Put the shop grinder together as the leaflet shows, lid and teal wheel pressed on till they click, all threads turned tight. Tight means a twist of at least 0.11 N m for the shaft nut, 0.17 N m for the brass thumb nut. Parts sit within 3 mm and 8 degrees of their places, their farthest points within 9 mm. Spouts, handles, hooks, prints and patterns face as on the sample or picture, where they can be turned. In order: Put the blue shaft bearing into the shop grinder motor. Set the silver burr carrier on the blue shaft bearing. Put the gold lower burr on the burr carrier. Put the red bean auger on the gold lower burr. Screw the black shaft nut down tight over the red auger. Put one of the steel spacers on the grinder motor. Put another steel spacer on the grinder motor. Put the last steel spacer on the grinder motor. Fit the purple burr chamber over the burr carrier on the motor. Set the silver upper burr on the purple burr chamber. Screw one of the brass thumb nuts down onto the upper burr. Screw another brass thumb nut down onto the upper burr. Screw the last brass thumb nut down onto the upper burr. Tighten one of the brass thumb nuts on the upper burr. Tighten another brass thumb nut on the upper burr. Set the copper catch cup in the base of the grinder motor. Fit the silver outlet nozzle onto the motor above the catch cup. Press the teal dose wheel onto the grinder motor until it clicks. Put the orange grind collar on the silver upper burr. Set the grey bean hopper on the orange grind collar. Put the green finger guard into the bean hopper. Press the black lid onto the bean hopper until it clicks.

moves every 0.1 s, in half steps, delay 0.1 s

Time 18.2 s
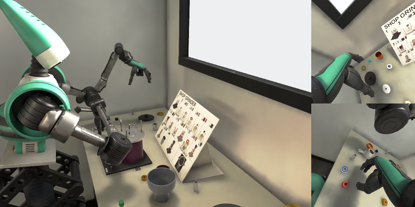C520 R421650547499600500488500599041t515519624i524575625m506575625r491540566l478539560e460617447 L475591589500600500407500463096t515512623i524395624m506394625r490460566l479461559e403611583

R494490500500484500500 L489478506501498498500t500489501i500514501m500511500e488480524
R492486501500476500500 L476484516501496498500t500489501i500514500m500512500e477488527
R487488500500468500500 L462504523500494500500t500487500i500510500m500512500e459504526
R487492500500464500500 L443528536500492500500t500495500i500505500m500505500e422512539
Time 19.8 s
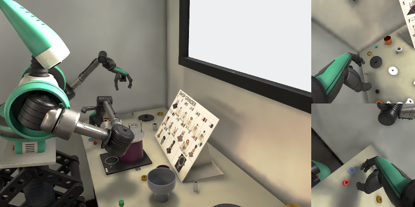C520 R415648547499600500437500578041t515519624i524575625m506575625r491540566l478539560e463611453 L448603606501600501413501451065t515493624i524413625m506413625r490460566l478461560e360608599

R497500500500494500500 L516506500
R494498500500486500500 L535512499
R490498499500474500500 L565522498500498500500
R487496500500466500500 L589532497500496500500
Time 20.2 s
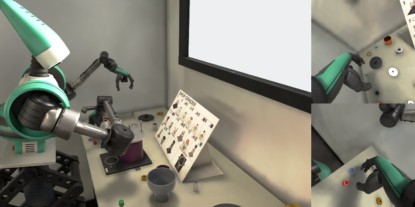C520 R415648547499600499434500575041t515519624i524575625m506575625r491540566l478539560e463611454 L452605606501600500413501451065t515493624i524413625m506413625r490460566l478461560e363608599

R484500500500462500500 L603538499500496500500
R483502501500460500500 L606538499
R482508500500460500500 L595532497500496497500
R482508500500460500500 L579528497
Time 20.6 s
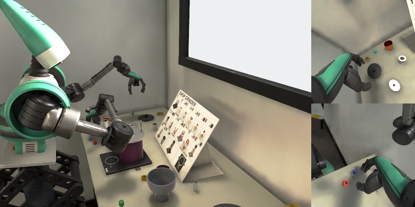C520 R412648548499600499417500556041t515519624i524575625m506575625r491540566l478539560e461610459 L471612606500600500414500449065t515493624i524413625m506413625r490460566l478461560e378609597

R482510500500460500500e491486532 L557520499501498498500
R483510498500460500500e498474533 L538514499
R484510500500464500500e500468531 L521506500
R487510500500470500500e499472528 L510504501
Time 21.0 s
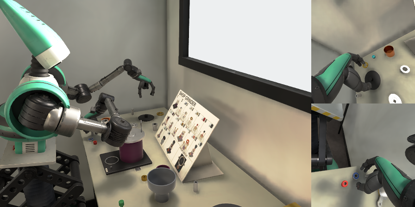C520 R408650548499600500405500530041t515519624i524575625m506575625r491540566l478539560e460607465 L484616605500600500415500447065t515493624i524413625m506413625r490460566l478461560e388609593

R492506501500478500500e497480521
R493504499500484500500
R494502500500490500500
hold
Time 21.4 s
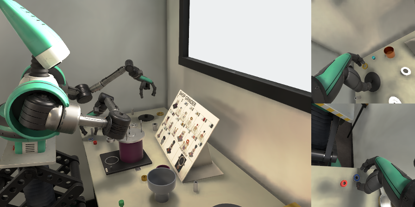C520 R406651548499600500401500513041t515519624i524575625m506575625r491540566l478539560e459603470 L485617606501600500415501447065t515493624i524413625m506413625r490460566l478461560e389609593

hold
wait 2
R501500498
R503504497
R503510497
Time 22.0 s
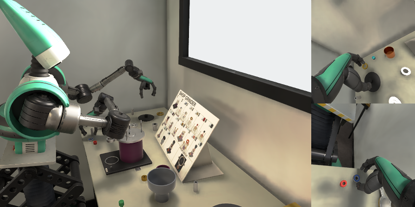C520 R406652548500600500401500511041t515519624i524575625m506575625r491540566l478539560e459603470 L485617606501600500415501447065t515493624i524413625m506413625r490460566l478461560e389609593

R503512497
R503510497
R503510497
R501512498
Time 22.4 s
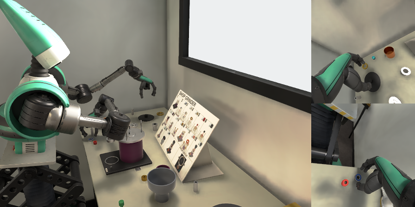C520 R407654547500600500401500511041t515519624i524575625m506575625r491540566l478539560e459604469 L485617606501600500415501447065t515493624i524413625m506413625r490460566l478461560e389609593

R498512499
R498512499
R500510500
R502512501
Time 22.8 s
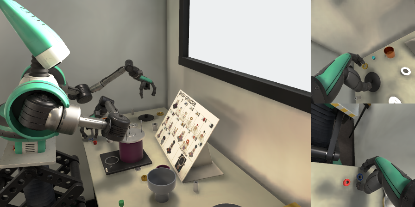C520 R407656547499600499401500511041t515519624i524575625m506575625r491540566l478539560e458605469 L485617606501600500415501447065t515493624i524413625m506413625r490460566l478461560e389609593

R500512500
R498512499
R500510500
R500510500
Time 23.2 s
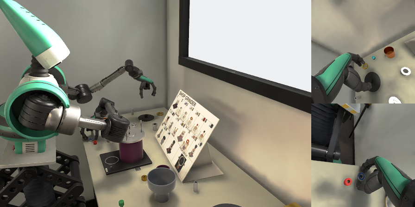C520 R407659547500600500401500511041t515519624i524575625m506575625r491540566l478539560e458606469 L485617606501600500415501447065t515493624i524413625m506413625r490460566l478461560e389609593

R500512500
R500500500
hold
hold
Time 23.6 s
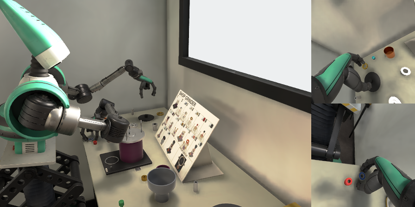C520 R407660547500600500401500511041t515519624i524575625m506575625r491540566l478539560e457607469 L485617605501600500415501447065t515493624i524413625m506413625r490460566l478461560e389609593

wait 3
Ri500499500
Rt500506500i500494500m500494500
Rt500511500i500488500m500489500
Rt500511500i500488500m500488500
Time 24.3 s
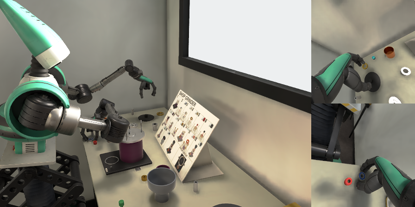C520 R407660547499600499401499511036t515521624i524572626m506572625r491540566l478539560e457607469 L485617606501600500415501447065t515493624i524413625m506413625r490460566l478461560e389609593

Rt500503499i500498499m500499499l500500499
R500502500t500507498i499499499m500499498r500500497l501500497
Rm500498498
Ri500497499m500496499
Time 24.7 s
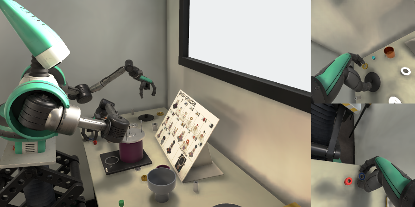C520 R407660547500600499401500511025t515527624i524566625m506568624r491541564l479539558e457607469 L485617606501600500415501447065t515493624i524413625m506413625r490460566l478461560e389609593

Rr499500497l501500497
hold
Rr500500497
Ri499498500r500500497l500500498
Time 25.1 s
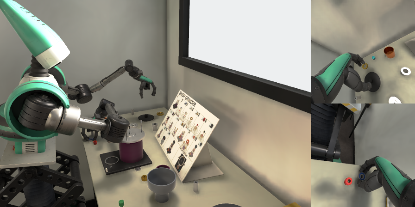C520 R407660547500600499401500511024t515528624i524565625m506567625r490540561l479539555e457607469 L485617605501600500415501447065t515493624i524413625m506413625r490460566l478461560e389609593

Ri499499500l500500498
Rt500505499r500501497l500501498
hold
Rt500504500i500499500m500497500l500501500
R503490497r499501500l500501500
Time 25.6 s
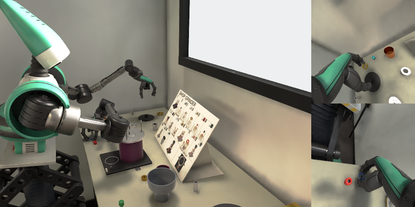C520 R407660547500600499401500511024t515527624i523566625m506567625r490541558l479540552e457607469 L485617605501600500415501447065t515493624i524413625m506413625r490460566l478461560e389609593

R505470494t500504499m500497499
R520448483t500505499
R539432470t500507499i500497500m500495499r500501500
R558424457
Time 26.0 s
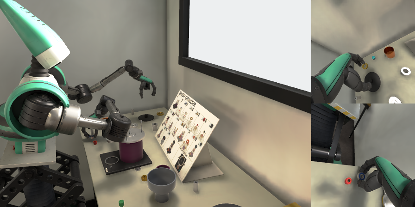C520 R410653545500600500401500511024t515527624i524566625m506567625r490542558l478541552e459605467 L485617606501600500415501447065t515493624i524413625m506413625r490460566l478461560e389609593

R567422450t501507498
R570422446t501508498i499497499m499494498r500501499l500501499e541464443
R571422445500498500500e538462443
R571422445t500508498r500501498e531462445
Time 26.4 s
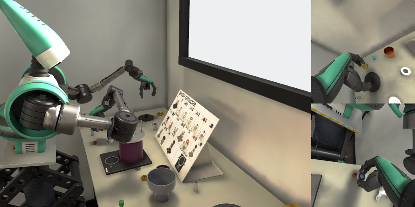C520 R423637535500600500401499511023t516528624i524565625m506567626r490543557l478542552e468599457 L485617606501600500415501447065t515493624i524413625m506413625r490460566l478461560e389609593

R572422443m500495498l500500499
R573422446
R573422446
R574424445
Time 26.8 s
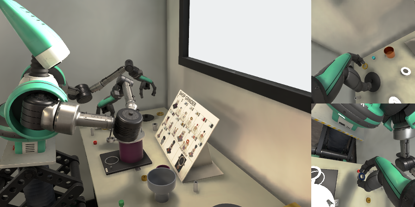C520 R438621523499600501401499510023t516528624i523565625m506567625r490543556l478542551e473592445 L485617605501600500415501447065t515493624i524413625m506413625r490460566l478461560e389609593

R572430443
R576446442499498502500e509470453
R581468440
R576488442
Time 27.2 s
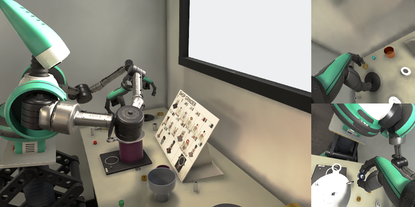C520 R453609512499600501400499510023t516528624i523565625m506567625r490543556l478542551e476586435 L485617606501600500415501447065t515493624i524413625m506413625r490460566l478461560e389609593

R566504448
R548510462
R531514476t499507498
R518512489t499506499i500498500m500496499r500499501l501500501
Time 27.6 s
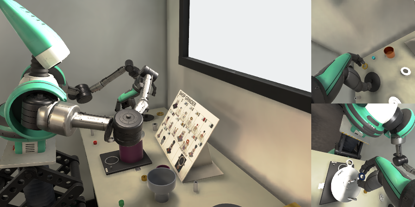C520 R466609502498600501400498510023t516528624i523565625m506567625r490543556l478542551e476585427 L485617605501600500415501447065t515493624i524413625m506413625r490460566l478461560e389609593

Ri500499500r500499502
R501502498l501499502
hold
hold
hold
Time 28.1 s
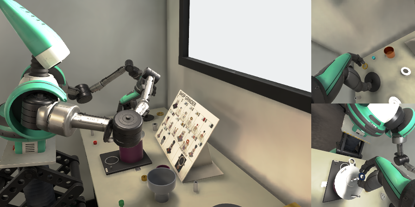C520 R467611501499600500400499510024t515527624i524565626m506567626r490542558l479541553e476586426 L485617605501600500415501447065t515493624i524413625m506413625r490460566l478461560e389609593

R501502498498500499500
R502504494498500496500
R504506493
R502508494498500499500
R500510497
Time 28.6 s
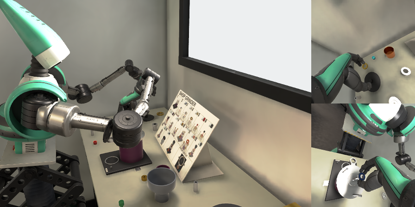C520 R468612500500600499400501510024t515527624i524565626m506567626r490542558l479541553e476586425 L485617606501600500415501447065t515493624i524413625m506413625r490460566l478461560e389609593

R498510499
R500510500
R500512500
R500512500
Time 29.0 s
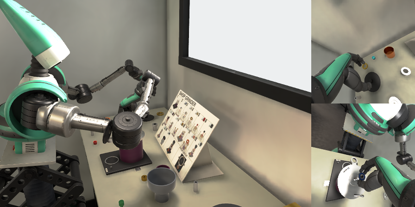C520 R468614500500600499400500509024t515527624i524565626m506567626r490542558l479541553e475587425 L485617606501600500415501447065t515493624i524413625m506413625r490460566l478461560e389609593

R498512499
R500510500
R500510500
R499512502e501498496
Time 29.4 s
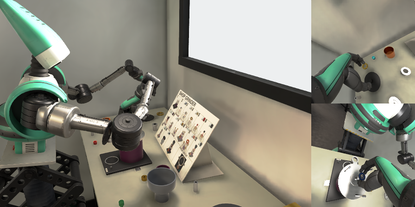C520 R468617500500600499400500509024t515528624i524565626m506567626r490542558l479541553e475588424 L485617606501600500415501447065t515493624i524413625m506413625r490460566l478461560e389609593

R498512499
R500512500
R500512500
R500512500
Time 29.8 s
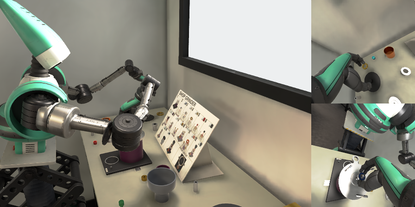C520 R468619500500600499400500509024t515528624i524565626m506567626r490542558l479541553e475588424 L485617605501600500415501447065t515493624i524413625m506413625r490460566l478461560e389609593

R498512499
R500512500
R500512500
R500512500
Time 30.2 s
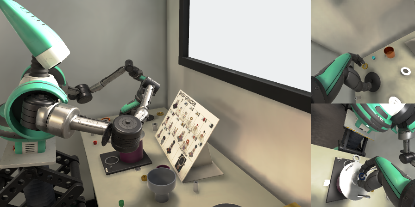C520 R468622500500600499400500509024t515528624i524565626m506567626r490542558l479541553e475589423 L485617606501600500415501447065t515493624i524413625m506413625r490460566l478461560e389609593

R500512500
R500512500
R500512500
R500514500
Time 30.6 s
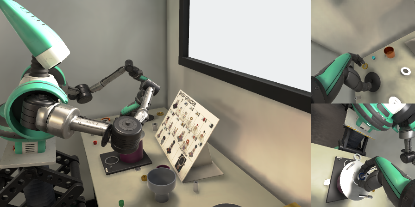C520 R468624500500600499400500509023t515528624i524565625m506567626r490542558l479541553e475590423 L485617605501600500415501447065t515493624i524413625m506413625r490460566l478461560e389609593

R500514500i500498499m500495498
R500514500t501507498
R500500500t501508498m500494498r500500499l500501499
Ri499498500
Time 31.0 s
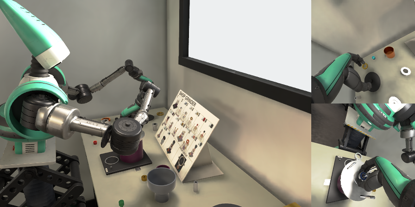C520 R468626500500600499400500509022t515528624i524565625m506566625r490542558l479541553e474591423 L485617605501600500415501447065t515493624i524413625m506413625r490460566l478461560e389609593

R500492500t500508498r500501498
Rt499508498i499497500l500500499
hold
hold
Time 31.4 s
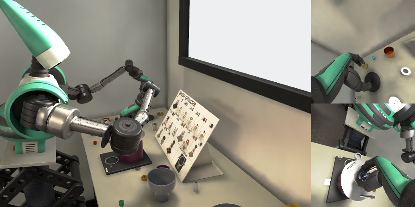C520 R468626500500600499400500509023t516528624i523565626m506567626r490543556l478542551e474591423 L485617605501600500415501447065t515493624i524413625m506413625r490460566l478461560e389609593

R500498500
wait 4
Rt499504499i500499499m500497498
R500496500502498501500t500499500i500499500m500499500
Ri500501500m500501500
R500496500500500500500t500498500i500502500m500501500
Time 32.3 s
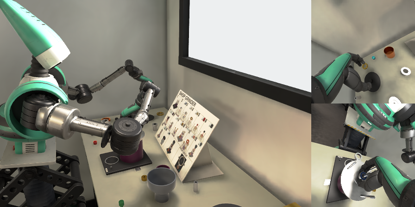C520 R468626500500600499400500509024t515528624i524565626m506568626r490543556l478542551e474591423 L485617605501600500415501447065t515493624i524413625m506413625r490460566l478461560e389609593

Rt500498500i500502500m500502500
R500496500t500497500i500503500m500503500
R499488502500498500500t500494500i500507500m500506500r500498503l501498502
R497480503t500503500i500496499m500496499r500497510l501498509
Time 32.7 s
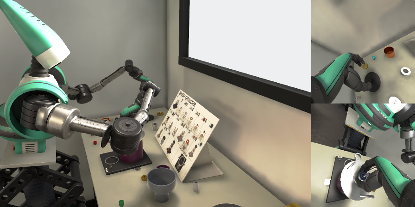C520 R468625500500600499400500509029t515525624i524568626m506570626r490543556l478542551e474591423 L485617606501600500415501447065t515493624i524413625m506413625r490460566l478461560e389609593

R499474504l501498508
R499476504i500494500m500490500
R500484503t499504500i500496500m500495500
R500494500500498500500t499504500i500496500m500495500
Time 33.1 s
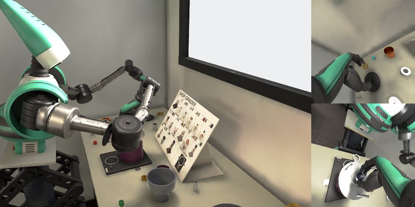C520 R468621501500600499400500508023t516528624i524565625m506566625r490540566l479539559e475590425 L485617606501600500415501447065t515493624i524413625m506413625r490460566l478461560e389609593

R500498500i500497500
R500498500500496500500t500504499i499498500m500497499
Rt502515495i499493498m500492497r500501498l500500498
R500500500500496500500t501503499i500498499m500499499r500501500l500500501
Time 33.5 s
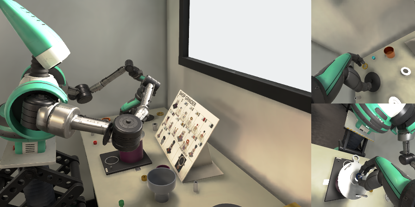C520 R468620501500600499400500507015t515532624i524561625m506561625r490540566l479539559e475589425 L485617605501600500415501447065t515493624i524413625m506413625r490460566l478461560e389609593

Rt501508498i500496499m500496499r500500498l500500499
Rt499493503i501504502m500505502r500499501l500500501
Ri500503501
Rt499492502
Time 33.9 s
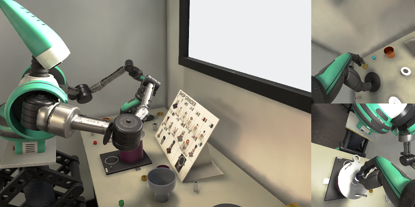C520 R468620501500600499400500505005t516538623i523558625m506558624r490540565l479539559e475589426 L485617606501600500415501447065t515493624i524413625m506413625r490460566l478461560e389609593

Rt500498500
R498504499i500501500
R498510499500502500500
R500512500
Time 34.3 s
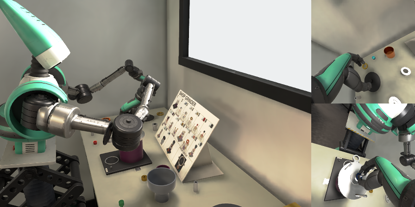C520 R468620501500600499400500505014t515532624i523561625m506562625r490540566l478539559e475589426 L485617606501600500415501447065t515493624i524413625m506413625r490460566l478461560e389609593

R500512500
R500510500
R500514500500502500500
R501518498m501501501
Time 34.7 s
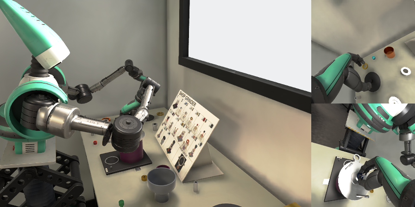C520 R468622501500600499400500506014t515532624i523561625m506561624r490540566l478539559e475590425 L485617606501600500415501447065t515493624i524413625m506413625r490460566l478461560e389609593

R501522498
R501524498t500501500
R501524498t501506499i500498500m500499500r500501499l500500499
R501524498500502500500t501511497i499495499m499496499r500500497l501500497
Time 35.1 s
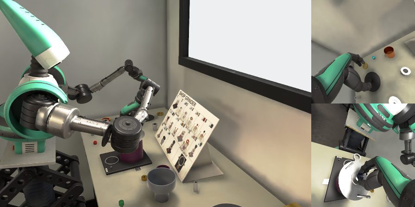C520 R468624501500600500400500507014t515532624i524561625m507561624r490540566l478539559e475591425 L485617605501600500415501447065t515493624i524413625m506413625r490460566l478461560e389609593

R501526498t501513496i499494498m499495498
R501526498t501510497i499495498r500500497
R501528498t502507498i499497499m500500501r500500497l501501497
R503532500497502500500t502506499i500498500
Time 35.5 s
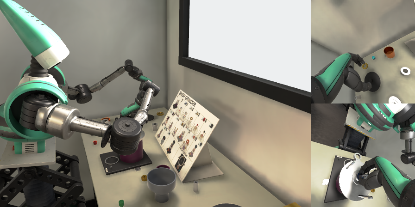C520 R467625501500600500400500508008t514535624i523560624m506556623r490540563l479539557e474592424 L485616605501600500415501447065t515493624i524413625m506413625r490460566l478461560e389609593

Rm500502501r500500497
Rt502505499m501503502r500501497l500500498
Rt502504499i500500501m500504502l500501498
Rt501502499r499502499l499501499
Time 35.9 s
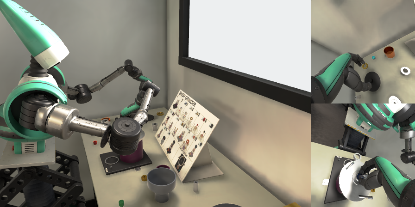C520 R467625501500600500400500508008t514534624i524559624m506555623r490540559l479540554e474592424 L484616605501600500415501447065t515493624i524413625m506413625r490460566l478461560e389609593

R503526500i500501501m500505502r499501501l500501501 L503498500t500499500
R503510500t501500500i500502501m501506502r500500502l500500502 L501490498500498500500t500493500i500503500m500503500r500500499l501500499
R503490500t501497501i500505502m501509503l501499504 L497484497499496502500t500499500i500502500m500502500r500499500l501500500
R503472500t501494501i500506501m501509502r500499506l500500503e504482498 L489494491499490502500t500492500i500504500m500504500r500500499l501500499
